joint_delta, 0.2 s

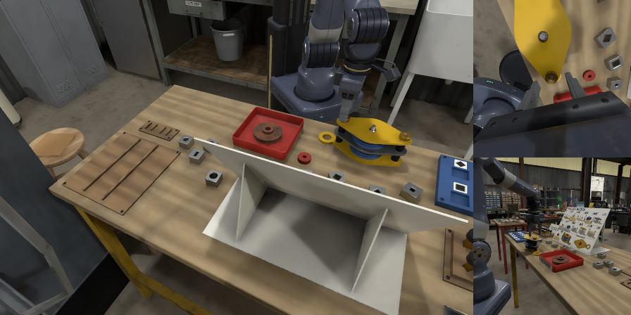R joints 22 14 94 0 71 117, 406 -141 119, 1 -1 -100, 66 -75 1, 53. Torso joints 380. Camera 916 -630 607, -67 22 -70, 36 93 -6

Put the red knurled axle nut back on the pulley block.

R522505463500533242500
